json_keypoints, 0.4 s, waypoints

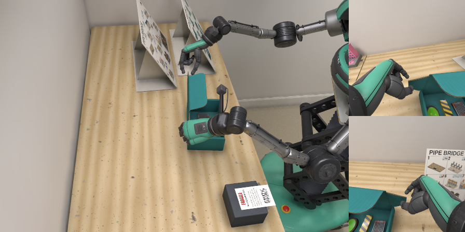R 661 28 182, -1 52 -85, 100 0 -1, 12, tips 15 28 124, 15 66 126, 6 44 74, -10 40 66, -22 39 60. L 595 337 179, 22 -49 -84, -91 -42 1, 13, tips 15 -26 124, 15 -65 126, 7 -44 74, -9 -40 66, -22 -40 59. Base. Camera 499 1038 1001, 14 -67 -73, -97 -23 2
{"right": {"points": [662.2, -34.9, 284.6, 645.7, 27.6, 182.3, 677.2, 27.5, 182.0], "thumb": [15.1, 28.2, 124.5], "index": [15.1, 65.9, 125.6], "middle": [6.3, 43.6, 74.1], "ring": [-10.0, 40.3, 66.1], "little": [-21.7, 39.4, 59.8]}, "left": {"points": [569.2, 396.2, 280.3, 580.4, 330.0, 179.4, 610.3, 343.7, 179.2], "thumb": [14.7, -26.4, 124.1], "index": [14.9, -64.9, 125.8], "middle": [6.5, -43.6, 74.0], "ring": [-9.5, -40.0, 66.0], "little": [-21.7, -39.5, 59.5]}, "base": [0.0, 0.0, 0.000]}

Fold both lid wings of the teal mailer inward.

{"right": {"points": [658.2, -14.1, 271.6, 646.9, 48.8, 169.5, 667.8, 48.8, 169.3], "thumb": [15.2, 34.9, 124.5], "index": [16.2, 56.3, 125.7], "middle": [6.3, 43.6, 74.2], "ring": [-10.3, 40.3, 66.4], "little": [-21.3, 39.2, 60.1]}, "left": {"points": [573.1, 375.0, 267.3, 589.6, 311.2, 166.4, 610.3, 320.7, 166.4], "thumb": [14.8, -33.3, 124.6], "index": [15.9, -55.6, 125.8], "middle": [6.5, -43.8, 73.5], "ring": [-9.5, -40.0, 66.1], "little": [-21.6, -39.5, 59.5]}, "base": [0.0, -0.1, 0.000]}
